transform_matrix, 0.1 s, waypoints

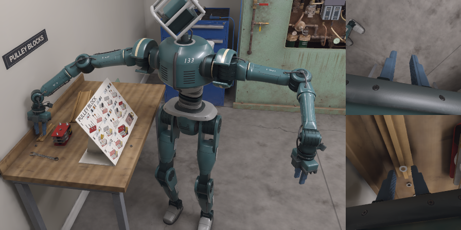R 421 -696 41, 22 -2 -97, -27 96 -8, 30. L 309 622 100, 0 0 -100, 80 60 0, 26. Base. Camera 1339 565 1042, -75 -37 -56, -42 91 -4
right matrix: -0.936 -0.271 0.223 0.421 -0.282 0.959 -0.019 -0.696 -0.209 -0.081 -0.975 0.041; gripper: 0.030
left matrix: -0.601 0.799 0.002 0.309 0.799 0.601 0.001 0.622 0.000 0.002 -1.000 0.100; gripper: 0.026
base: 0.000 0.000 0.000

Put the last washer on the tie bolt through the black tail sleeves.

right matrix: -0.936 -0.272 0.224 0.422 -0.283 0.959 -0.020 -0.696 -0.209 -0.082 -0.974 0.033
left matrix: -0.602 0.799 0.002 0.310 0.799 0.602 0.005 0.622 0.003 0.004 -1.000 0.101
base: 0.000 0.000 0.001
